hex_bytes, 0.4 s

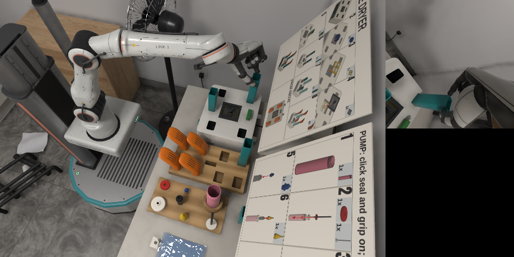R 209 782 679, 55 81 -19, 32 1 95, 29, tips 22 31 176, 21 100 178, 10 64 90, -14 60 80, -32 59 73. Base. Camera 979, -4 87 50, 100 4 0

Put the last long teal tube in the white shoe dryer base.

78861F640800800800BD67FF7FF80080081D8007F37EC8868027E287A8007F284B800800800
